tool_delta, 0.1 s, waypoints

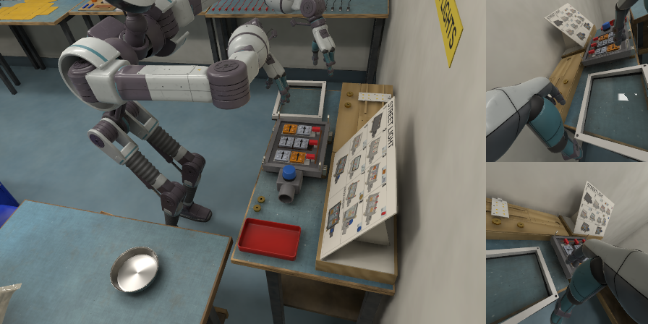R 37 834 1199, 2 100 -3, 47 -3 -88, 112, tips 22 -10 153, 33 121 156, 9 125 154. L 254 851 1378, 2 100 -4, -41 4 91, 69, tips 22 4 153, 22 -117 155, 8 -54 93. Base. Camera 1769, -8 71 70, 99 12 0

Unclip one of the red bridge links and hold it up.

R499537480500499514474t500512500i500487499m500482500 L544450450499502552476t500483497i501518492m500500500 B500500500
